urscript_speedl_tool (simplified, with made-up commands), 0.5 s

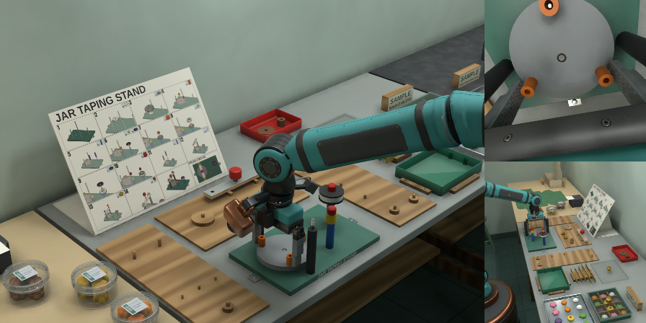R 72 964 1371, 0 100 0, 69 0 -73, 110. Base. Camera 997, 0 48 88, 100 0 0

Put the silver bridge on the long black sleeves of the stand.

speedl(in_tool([-0.037, -0.002, -0.024, 0.00, 0.00, 0.00]), a=5)
rq_move(0)
set_base([0.000, 0.000, 0.000])
